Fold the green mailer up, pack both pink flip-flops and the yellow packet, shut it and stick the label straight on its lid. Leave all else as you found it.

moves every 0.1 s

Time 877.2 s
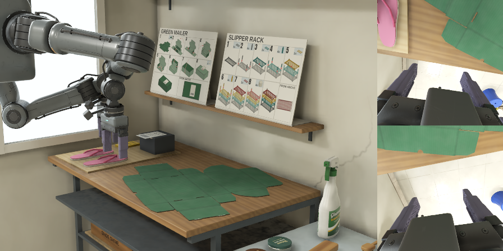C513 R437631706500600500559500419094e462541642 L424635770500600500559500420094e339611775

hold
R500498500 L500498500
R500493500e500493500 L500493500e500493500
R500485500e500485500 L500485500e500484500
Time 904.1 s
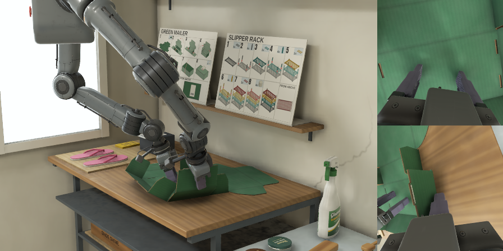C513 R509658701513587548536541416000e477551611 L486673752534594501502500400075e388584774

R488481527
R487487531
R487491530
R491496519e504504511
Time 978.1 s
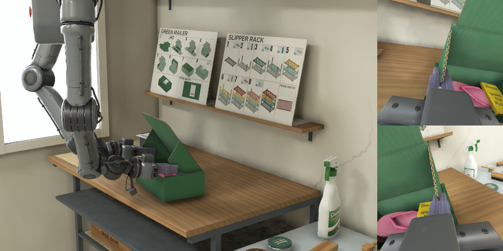C513 R488647717593514535535502406002e422584643 L466647772591513539540498408006e362577767

R501500500499501500540
R500500500500501500540e495500501
R500500500500501500540
R499500500499500500540
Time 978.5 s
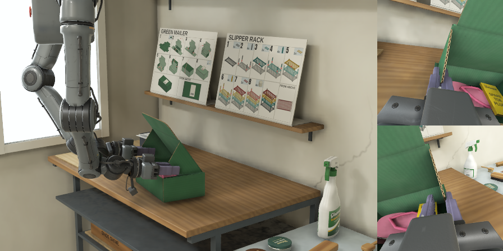C513 R488647717593514534534502406033e421584643 L466647772591513539540498408006e362577767

R500500500499500500538
hold
hold
hold
hold
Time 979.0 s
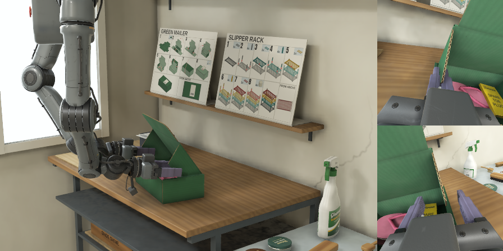C513 R488647717593514534534502406071e421584643 L466647772591513539540498408006e362577767

R496500499e494499498
R482496494e482498490
R469492487500499500500e476496479
R473487483496495501500
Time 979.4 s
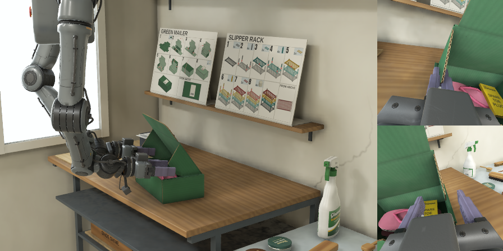C513 R481646714593514535535502406071e414583638 L466647772591513539540498408006e362577768

R486483482491490501500
R500482483489487501500
R507483485488486501500
R509483487488486501500
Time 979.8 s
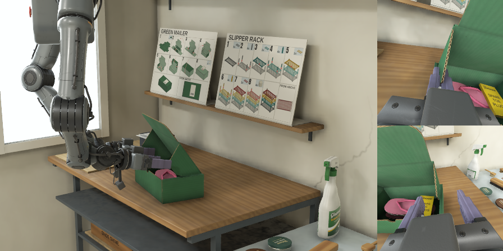C513 R479638707585523547551488415071e422577616 L465647772591513539540498408006e362577768

R509483486488486502500
R509484486488486502500
R509484486488485501500
R509484487488485501500
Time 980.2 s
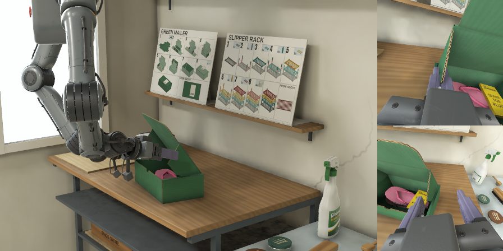C513 R483631701573535559568475431071e434565598 L465647772591513539540498408006e362577768

R510483488488486500500
R509483492488486499500
R509483495488486498500
R509482499489486496500
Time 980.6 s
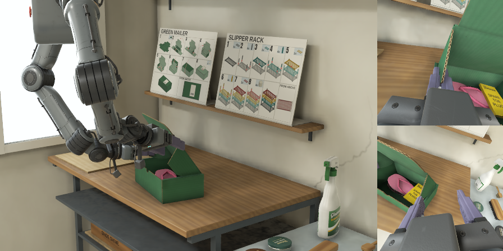C513 R487623697559546566580463453071e444552587 L465647772591513539540498408006e362577768

R509481503489486494500
R509481507490486493500
R509481510490486492500
R509481513491486491500
